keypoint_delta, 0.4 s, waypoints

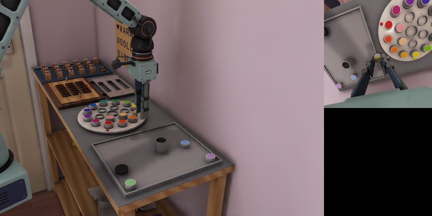R -56 480 959, -1 100 0, -46 0 89, 26. Camera 568, 1 44 90, 100 -3 0

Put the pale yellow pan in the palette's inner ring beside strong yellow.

R451510580496500510500500490
